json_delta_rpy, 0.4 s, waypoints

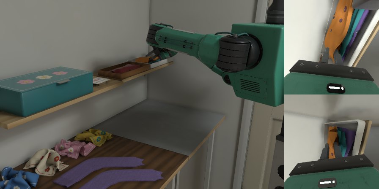R 891 -179 362, 83 12 -54, -45 -41 -79, 18. L 833 -33 363, 80 21 -56, -49 -30 -82, 17. Base. Camera -526 1200 689, 72 -63 -30, -65 -76 3

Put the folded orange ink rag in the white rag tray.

{"right": {"position": {"x": -1.1, "y": -0.8, "z": 1.1}}, "left": {"position": {"x": -0.8, "y": -0.5, "z": 1.3}, "rotation": {"roll": -0.1, "pitch": -0.3, "yaw": 0.1}}, "base": {"forward": 0.0, "left": -0.1, "turn_left": 0.0}}
